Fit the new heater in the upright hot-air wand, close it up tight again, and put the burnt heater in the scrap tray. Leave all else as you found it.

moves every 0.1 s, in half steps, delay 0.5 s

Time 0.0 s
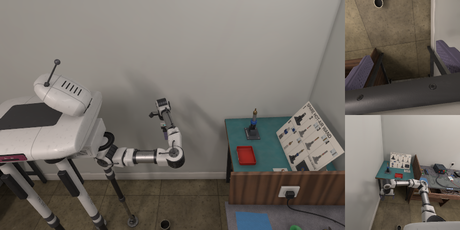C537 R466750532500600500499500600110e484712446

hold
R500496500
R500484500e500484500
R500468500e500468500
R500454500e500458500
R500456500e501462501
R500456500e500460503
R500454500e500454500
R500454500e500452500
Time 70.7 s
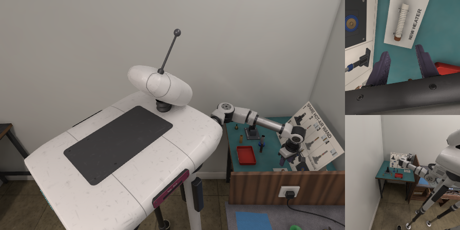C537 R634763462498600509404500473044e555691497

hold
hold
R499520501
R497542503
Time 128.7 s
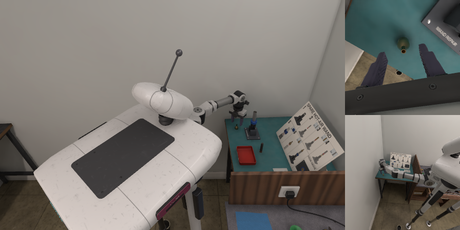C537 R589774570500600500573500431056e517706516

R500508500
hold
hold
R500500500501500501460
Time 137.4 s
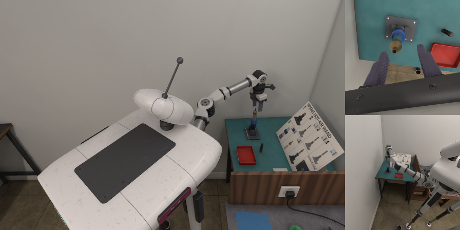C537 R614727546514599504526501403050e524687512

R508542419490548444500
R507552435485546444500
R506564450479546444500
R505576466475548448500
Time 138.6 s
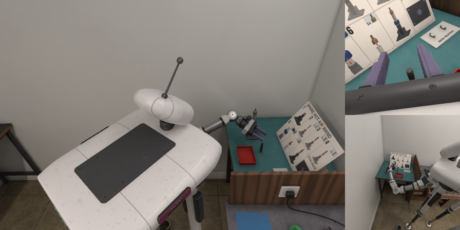C537 R618754509575534444440500420050e492752507

R500542500
R497566500
R497568500
R499552499
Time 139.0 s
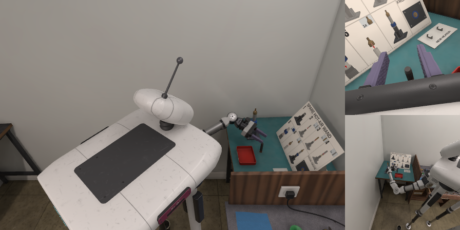C537 R618756509575530441438500422050e494756505

R500528497
hold
hold
R500500500500500500460
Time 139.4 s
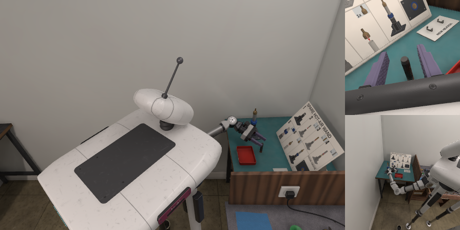C537 R617767509575530441438499422050e494761502

R500500500500500500460
R500500500500500500460
hold
R500500500500500500464
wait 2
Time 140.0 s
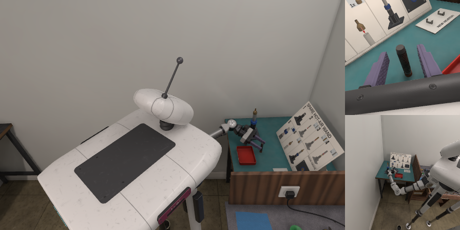C537 R617771509575530441438500422050e494762501

hold
R500498500
R500482500503502503500
R500460500506506508500
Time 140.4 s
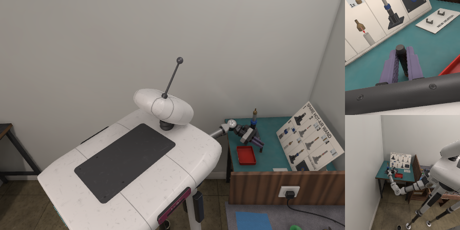C537 R617771509575530441438500422015e494762501

R493438496514514517500
R484424490522522524500
R474434484532528530500
R463456478540534536500
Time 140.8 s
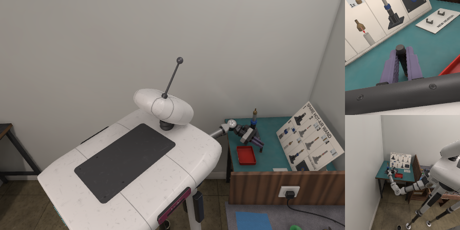C537 R617770509574531441438499422014e494762502

R457478475547538537500
R454494475550540534500
R453502477554540530500
R453504480556538526500
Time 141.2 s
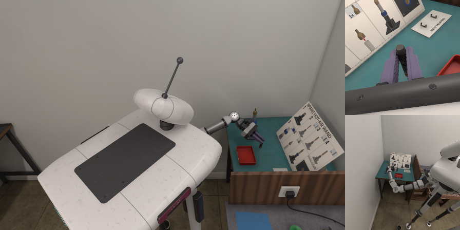C537 R615757507562548437429500430014e497744512

R456502480556538523500
R459502482558538520500
R461510485560538516500
R464520488560538510500
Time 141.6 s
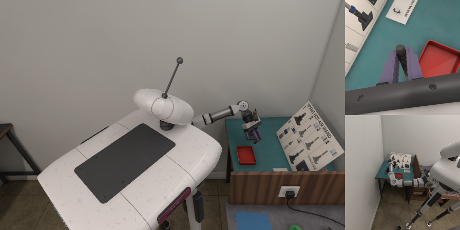C537 R606753502529580448412500452014e502723517

R471544489552534506500
R481566493545528502500
R490572499531520499500e510510498
R496562502518512498500e506520500
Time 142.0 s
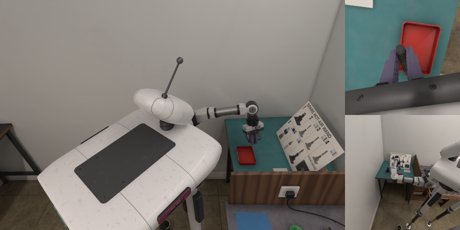C537 R597754498504598483402500478014e505707518

R499538501508506500500e501516501
hold
hold
hold
